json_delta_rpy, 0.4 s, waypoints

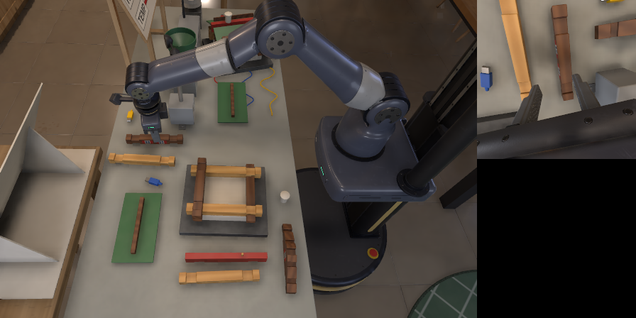R 676 -26 91, 2 -14 -99, 17 -98 15, 48. Base. Camera 485 591 839, -6 -57 -82, -100 3 5

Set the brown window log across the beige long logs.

{"arm": {"position": {"x": 2.7, "y": -26.4, "z": -30.3}, "rotation": {"roll": -1.2, "pitch": -0.2, "yaw": -9.3}}, "base": {"forward": -0.1, "left": 0.0, "turn_left": 0.0}}
